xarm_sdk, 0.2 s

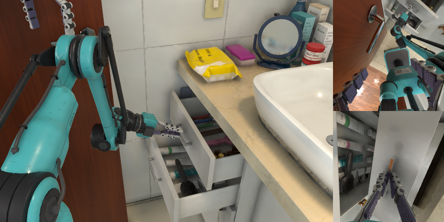R 682 -145 635, 63 -63 -44, 31 -31 90, 11. L 406 97 1079, 0 0 -100, 0 -100 0, 116. Camera -113 -530 1349, 72 39 -57, 48 -88 0
right.set_servo_cartesian([682.3, -145.5, 635.3, 116.3, 0.0, 45.0])
right.set_gripper_position(79)
left.set_servo_cartesian([406.4, 97.4, 1079.3, -180.0, 0.1, 0.0])
left.set_gripper_position(850)

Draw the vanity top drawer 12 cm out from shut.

right.set_servo_cartesian([682.2, -145.8, 635.7, 116.1, -0.1, 45.0])
right.set_gripper_position(0)
left.set_servo_cartesian([405.7, 97.6, 1079.5, -180.0, 0.0, 0.0])
